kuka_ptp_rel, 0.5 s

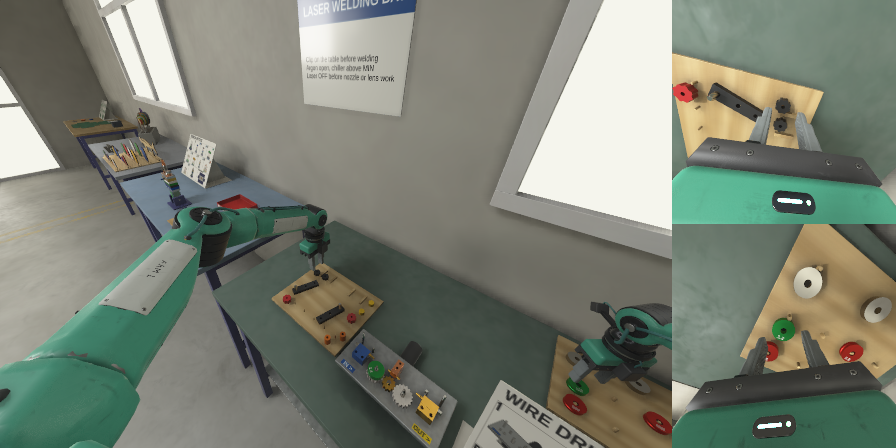R joints 96 64 -123 89 -87 62 11, 576 -487 64, 0 0 -100, 22 -97 0, 51. L joints 86 23 -114 47 106 -68 -90, 778 271 64, 0 -1 -100, 92 -38 1, 36. Torso joints 739. Base. Camera 143 22 690, 81 22 -55, 26 -96 0

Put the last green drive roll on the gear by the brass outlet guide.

R: PTP_REL {A1 -0.15, A2 -0.17, A3 0.05, A4 0.08, A5 -0.10, A6 -0.09, A7 0.29}
